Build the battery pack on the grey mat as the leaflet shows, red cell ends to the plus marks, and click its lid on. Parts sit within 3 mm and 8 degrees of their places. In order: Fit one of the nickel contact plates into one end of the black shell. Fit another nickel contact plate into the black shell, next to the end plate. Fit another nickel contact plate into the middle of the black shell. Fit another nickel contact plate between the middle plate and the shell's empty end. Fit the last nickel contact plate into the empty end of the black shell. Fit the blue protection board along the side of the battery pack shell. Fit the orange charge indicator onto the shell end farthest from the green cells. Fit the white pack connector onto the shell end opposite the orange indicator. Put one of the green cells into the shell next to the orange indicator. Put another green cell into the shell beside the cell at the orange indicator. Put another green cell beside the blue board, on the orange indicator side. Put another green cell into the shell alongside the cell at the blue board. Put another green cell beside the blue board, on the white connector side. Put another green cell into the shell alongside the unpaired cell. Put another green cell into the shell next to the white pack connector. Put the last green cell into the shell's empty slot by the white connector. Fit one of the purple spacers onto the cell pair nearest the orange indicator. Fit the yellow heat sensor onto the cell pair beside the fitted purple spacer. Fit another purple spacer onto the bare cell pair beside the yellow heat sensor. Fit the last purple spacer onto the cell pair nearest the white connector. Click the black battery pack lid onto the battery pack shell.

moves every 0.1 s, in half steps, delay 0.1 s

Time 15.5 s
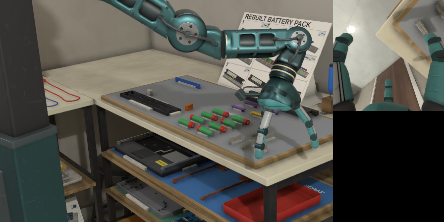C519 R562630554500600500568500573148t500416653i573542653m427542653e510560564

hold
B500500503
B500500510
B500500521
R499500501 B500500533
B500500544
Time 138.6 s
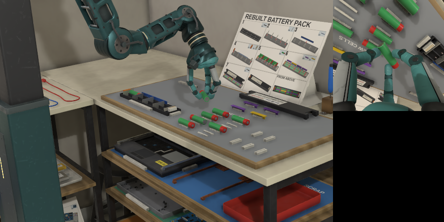C519 R520627664507599508443497582030t500473652i514508656m477513653e457577631

R427500598539564489500
R432502585543562491500
R436502576544562493500
R438504568544564501500
R440502564544564505500
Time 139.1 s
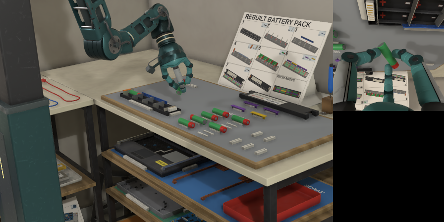C519 R503627688528591531494469595030t500473652i514508656m477513653e449578631

R440504557539566509500
R439504552533568515500
R439504547530570520500
R440502546526572523500
R438504542524574526500
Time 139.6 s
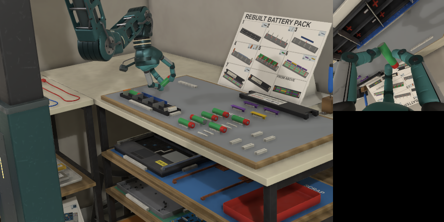C519 R488627701541583537549446568030t500473652i514508656m477513653e446578633

R436506541520576528500
R434506540519578530500
R434506540516582531500
R436508536514582534500
R440510534512580538500
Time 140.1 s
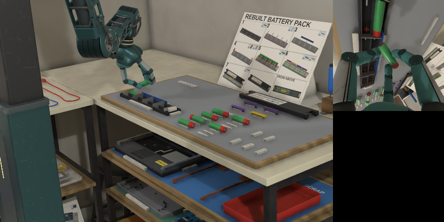C519 R471629711541589521590457509030t500473652i514508656m477513653e444577638

R448512529510572534500
R456516523506560529500
R470522515504540521500
R483524509503524514500
R493518503503512507500
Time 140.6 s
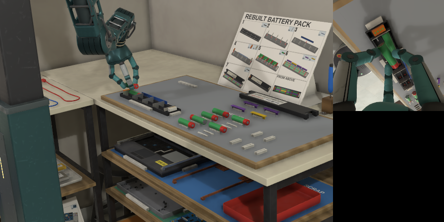C519 R460633717526596508589480459030t500473652i514508656m477513653e444576641

hold
hold
hold
R502502501500498500500
R502504501
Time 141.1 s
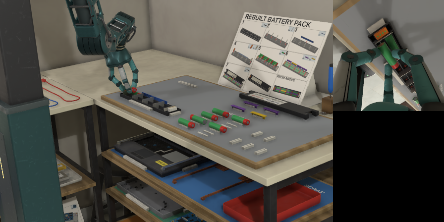C519 R459635717524597508588482457030t500473652i514508656m477513653e444576641

R500506500498500499500
R500506500
R499504502
R498504503
R497504501502500501500
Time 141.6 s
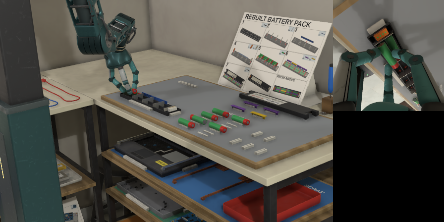C519 R459636717525597507588481457030t500473652i514508656m477513653e444576641

R498506499503500502500
R502508497508500507500
R504508498509500508500
R504504498507500504500
hold
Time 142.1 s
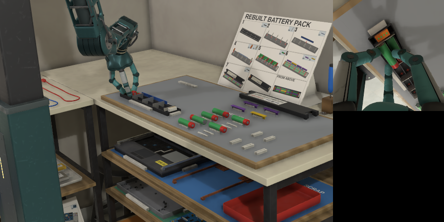C519 R459638717521597513589487456030t500473652i514508656m477513653e445577639

hold
hold
Ri493496498m501499500
Rt500501500i498499499m501500500
Rt500499500i501500500m499500500
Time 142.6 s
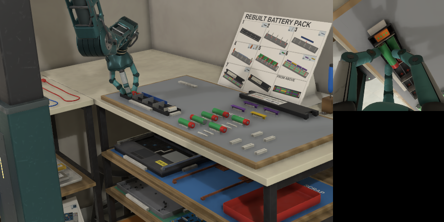C519 R459638717521597513589487456031t500473652i515508656m477514653e444577639

Rt500498500i501501500m499501500
Rt500497500i502501500m498501500
Rm498501500
Ri502501500m498501500
R500500500t500501500i503501500m500500499
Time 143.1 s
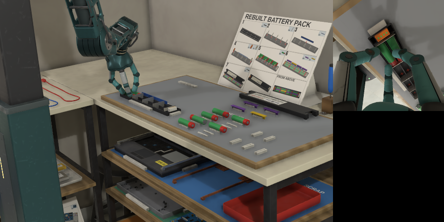C519 R459638717521597513589487456035t500470652i516509656m474515653e444577639

Rt500502500m502499500
R500498500t500504500
R500480500i502501500m502499500
R504462498501496498500i501501499
R520464493498476487500i503501498
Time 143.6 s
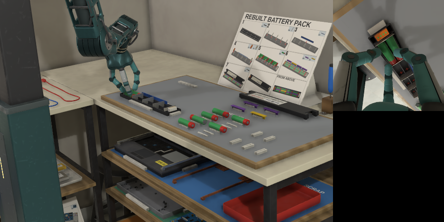C519 R460634717521597513589487457033t500474652i518511655m476514653e444577638

R542476488497452475500i506503498
R561486483493434465500i505503498
R572490480489424463500i503502499
R579492477487418464500
R581494474485418467500
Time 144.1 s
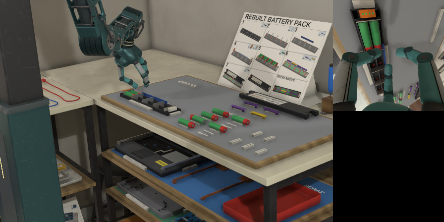C519 R475630713536590525591460512037t500474652i523513653m476514653e447576639

R580496471484420469500i499500500
R580496468483422471500
R578496467480424474500
R577496465477426477500
R576498459472426481500
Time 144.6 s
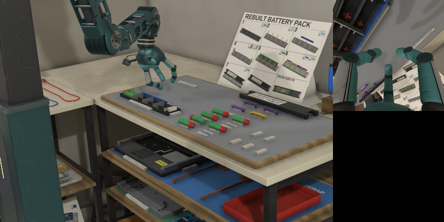C519 R496629705535586537549449571036t500474652i523513653m476514653e452576639

R573498453470428484500
R572498445466430491500
R572496438461432495500
R573498429461432500500
R574498423460432504500
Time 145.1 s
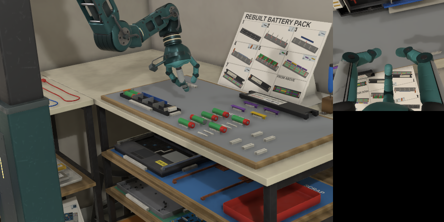C519 R514628690519594527492474596036t500474652i523513653m476514653e460573640

R577500411463432508500
R580500401466430510500
R581502392472430511500
R583504389478432510500
R581506385484436507500
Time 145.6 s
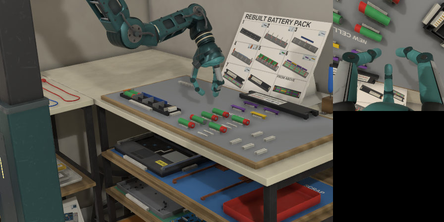C519 R533629664499600506438495578036t500474652i523513653m476514653e470571635

R577510387490442505500
R567512400493450500500
R557514417495458497500
R537520443498470496500
R521524468500484496500
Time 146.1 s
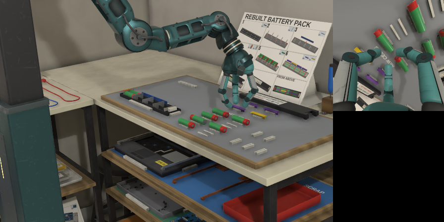C519 R549632640496600498412497547036t500474652i523513653m476514653e474572625

R508518486
R504508498499498497500
hold
hold
R500506500
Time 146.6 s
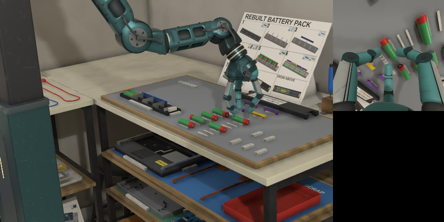C519 R550635638497600498410499544036t500474652i523513653m476514653e474572624

R498516499502498501500
R498522499
R500524500500498500500
R500522500
R500520500
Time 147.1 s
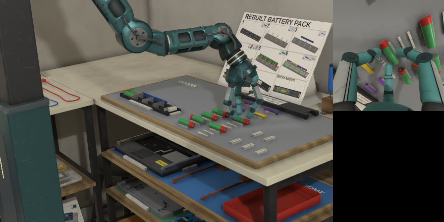C519 R550640638497600498410498543036t500474652i523513653m476514653e475572624

R500514500
R502510501
hold
hold
hold
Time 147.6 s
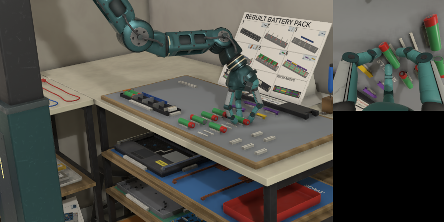C519 R550642638497600498410498543036t500474652i523513653m476514653e475571625

Ri491495501
hold
Ri490494499
R500500500i488493497
Ri487492496
Ri486492495
